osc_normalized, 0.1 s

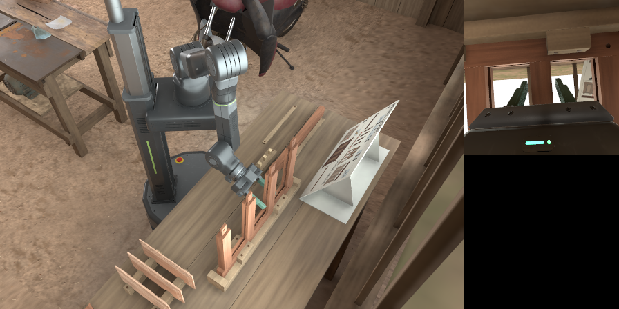R 325 -508 903, 72 -55 -42, 60 80 -1, 57. Base. Camera 193 -1267 2072, 1 63 -77, 100 -4 -1

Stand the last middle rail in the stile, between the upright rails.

[0.001, 0.002, 0.000, 0.000, 0.000, 0.000, -0.12, 0.000, 0.000, 0.000]
